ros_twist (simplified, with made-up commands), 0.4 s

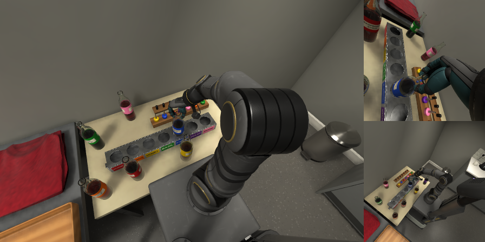R 375 -23 189, 0 0 -100, 71 71 0, 24, tips 13 17 105, 19 53 106, 4 53 105. Base. Camera 4 128 733, 51 -24 -83, -43 -90 0

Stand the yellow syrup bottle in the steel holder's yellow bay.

twist: {linear: {x: -0.028, y: 0.001, z: 0.086}, angular: {x: 0.00, y: 0.01, z: 0.20}}
gripper: {position: 0.049}
thumb: {thumb_x: 0.000, thumb_y: -0.020, thumb_z: -0.001}
index: {index_x: -0.003, index_y: 0.035, index_z: -0.003}
middle: {middle_x: 0.000, middle_y: 0.036, middle_z: 0.000}
cmd_vel: {linear: {x: 0.000, y: 0.000}, angular: {z: 0.000}}
